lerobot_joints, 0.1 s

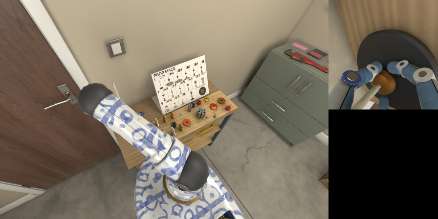R joints -33 61 -22 111 5 -15 -115, 582 69 41, 52 -13 -85, -59 66 -46, 44, tips 0 -11 151, 13 9 147, -55 33 147. Torso joints 592. Base. Head -29 54. Camera 3 116 867, 51 -28 -81, -48 -88 0
{"j1.pos": -33.4, "j2.pos": 60.6, "j3.pos": -21.8, "j4.pos": 110.8, "j5.pos": 5.5, "j6.pos": -15.2, "j7.pos": -115.1, "grip.pos": 31, "thumb_x.pos": 0.0, "thumb_y.pos": -10.8, "thumb_z.pos": 150.6, "index_x.pos": 13.1, "index_y.pos": 8.6, "index_z.pos": 147.1, "middle_x.pos": -54.9, "middle_y.pos": 32.5, "middle_z.pos": 147.4, "t1.pos": 592.5, "forward.pos": 0.0, "left.pos": 0.0, "turn_left.pos": 0.0, "pan.pos": -28.6, "tilt.pos": 54.3}

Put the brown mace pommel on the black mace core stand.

{"j1.pos": -33.4, "j2.pos": 60.8, "j3.pos": -21.6, "j4.pos": 110.5, "j5.pos": 5.4, "j6.pos": -15.0, "j7.pos": -115.1, "grip.pos": 32, "thumb_x.pos": 0.0, "thumb_y.pos": -18.8, "thumb_z.pos": 149.6, "index_x.pos": 0.1, "index_y.pos": 14.6, "index_z.pos": 146.1, "middle_x.pos": -54.4, "middle_y.pos": 32.5, "middle_z.pos": 147.6, "t1.pos": 592.2, "forward.pos": 0.1, "left.pos": 0.2, "turn_left.pos": 0.0, "pan.pos": -28.5, "tilt.pos": 54.2}
